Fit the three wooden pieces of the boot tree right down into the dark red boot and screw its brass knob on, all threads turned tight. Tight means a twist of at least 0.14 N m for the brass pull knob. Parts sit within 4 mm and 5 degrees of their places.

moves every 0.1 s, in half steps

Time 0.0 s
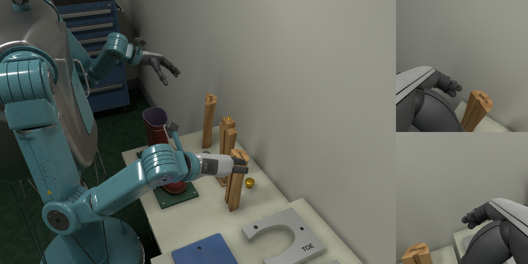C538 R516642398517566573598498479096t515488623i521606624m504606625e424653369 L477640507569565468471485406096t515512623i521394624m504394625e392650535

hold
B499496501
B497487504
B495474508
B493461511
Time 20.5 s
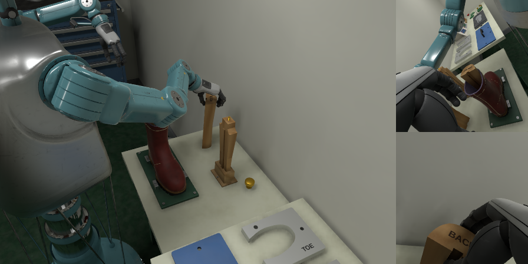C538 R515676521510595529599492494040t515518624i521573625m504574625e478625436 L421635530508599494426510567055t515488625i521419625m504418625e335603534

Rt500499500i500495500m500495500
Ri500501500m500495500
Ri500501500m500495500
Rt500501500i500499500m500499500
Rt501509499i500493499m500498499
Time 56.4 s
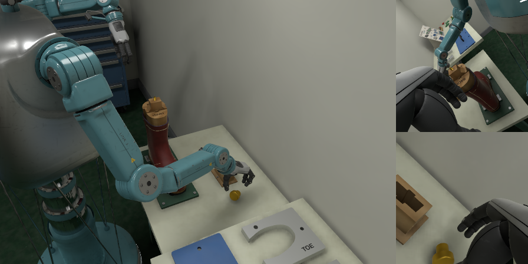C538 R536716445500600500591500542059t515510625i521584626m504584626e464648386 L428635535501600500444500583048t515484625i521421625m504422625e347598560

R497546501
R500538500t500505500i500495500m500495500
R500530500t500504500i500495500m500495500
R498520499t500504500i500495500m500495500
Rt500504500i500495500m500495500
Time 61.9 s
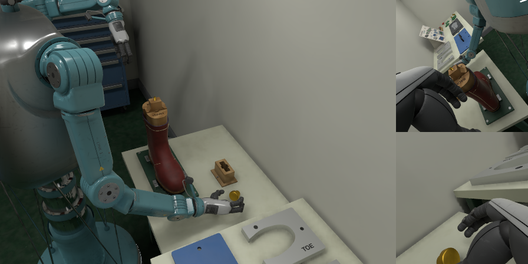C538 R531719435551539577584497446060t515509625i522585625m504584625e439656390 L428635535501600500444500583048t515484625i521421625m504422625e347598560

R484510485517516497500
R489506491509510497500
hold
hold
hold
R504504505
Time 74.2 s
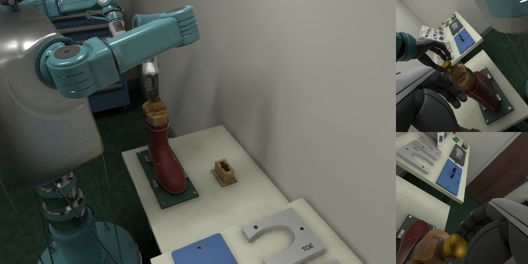C538 R463644490500600500512500401037t515521624i521573625m504574625e488574457 L428635535501600500444500583048t515484625i521421625m504422625e347598560

Ri500496500m500496500
Rt500499500i500496500m500496500
Ri500501500m500496500
R500502500500526500500m500496501
R500502500500570500500t500501500i500499500m500501500e517510482
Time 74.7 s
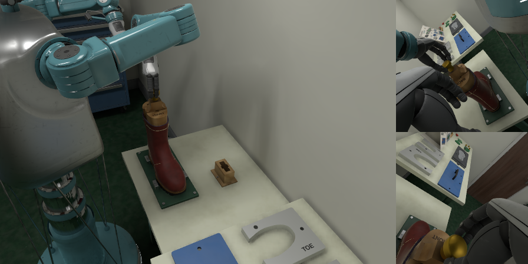C538 R463644489501600500511500401034t515521624i521571625m504568625e489574457 L428635535501600500444500583048t515484625i521421625m504422625e347598560

R500500500500602500500t501508499i500495499m500499499
R502500501500614500500t501513498i500492499m500498499e537512455
R500500500502616501500t502516496i499489497m500495498
R500500500500616500500t502517496i499489497m500494498e546500427
R501500498499614502500i499488497
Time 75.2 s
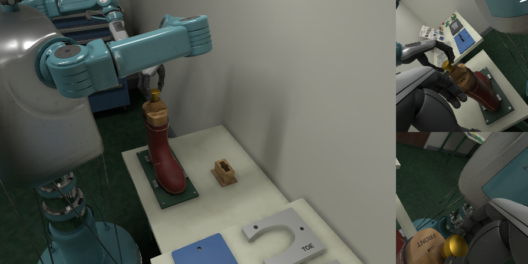C538 R463644490501600500430500429030t514523624i521569625m504568625e498577444 L428635535501600500444500583048t515484625i521421625m504422625e347598560

R501500498500614500500t503517496e541494412
R501500498502616501500
R501500498502616501500e529478402
R501500498500612500500
R501500498500606500500e507456428 Le500500500
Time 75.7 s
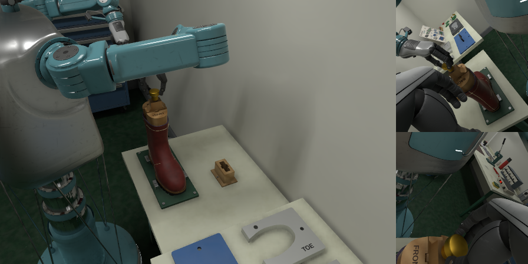C538 R463644490500600500403500525030t514524624i521569625m504568625e506572421 L428635535501600500444500583048t515484625i521421625m504422625e347598560

R501500498500594500500
R499500497502566501500
R498500499503540499500
R498500499501530498500e486452507
R498500499500528500500e478440519
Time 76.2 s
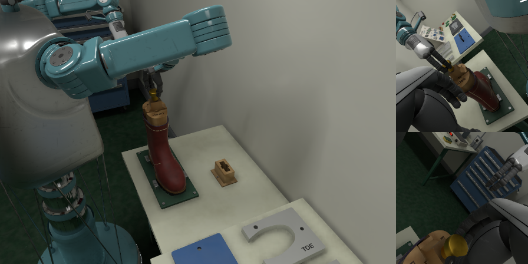C538 R463644490500600500439500579030t514524624i521569625m504568625e504560415 L428635535501600500444500583048t515484625i521421625m504422625e347598560

R498500499500528500500
R499500497498528499500e475450524
R498500496497528501500e496490499
R497502498499536502500e524548470
R497502498500558500500e542600454
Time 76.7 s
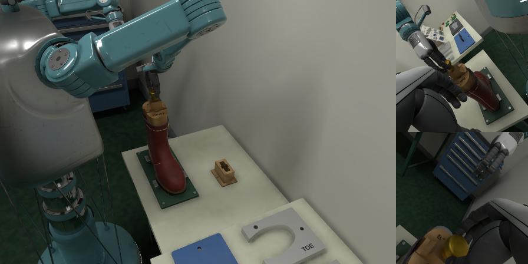C538 R463644490499600499462500592030t513524624i521569625m503568625e502554417 L428635535501600500444500583048t515484625i521421625m504422625e347598560

R499500497500578500500e537620462
R501500498501596498500e523608498 Le500502500
R501500498501608498500t506515496
R500500500501594498500t502507499i500494499m500497500
R500500500501558498500t499500500i500499500m500501500
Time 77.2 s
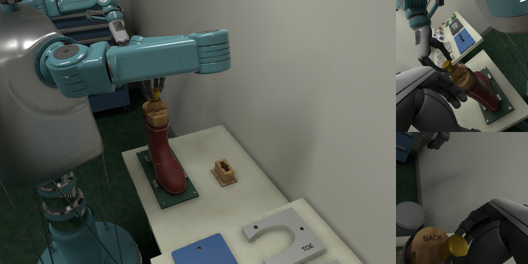C538 R463644490500600500533500594030t514524624i521570625m503568625e507575420 L428635535501600500444500583048t515484625i521421625m504422625e347598560

R500500500500500500500t499499500i500501500m500501500
R501502498499442502500t500499500i500502500m500502500e510486442
R502502497498408499500t500498500i500502500m500502500
R499500497500400500500t500497500i500503500m500503500
R498498499502410501500t501495500i500505500m500507500e492452476
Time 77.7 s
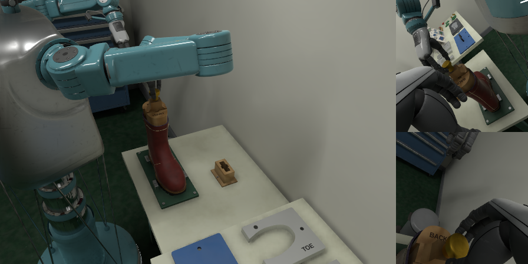C538 R463644489500600499494501600037t513521624i522573626m503572625e507572411 L428635535501600500444500583048t515484625i521421625m504422625e347599560

R499498502502428501500i499505500m501507500
R501498503502440501500t502497500i500503500m501504500
R502500504500444500500e498492511
R503498502500442500500i500499500m500499500
R500500500500436500500
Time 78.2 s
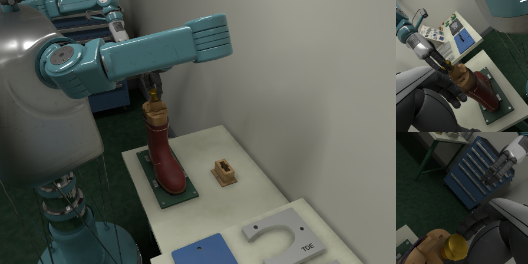C538 R463644490500600500441500581046t515517624i521578626m504578625e506566412 L428635535501600500444500583048t515484625i521421625m504422625e347599560

R498500499500432500500
R497500498500424500500
R498500499500410500500
R500500500500398500500e488528576
R499500502500394500500
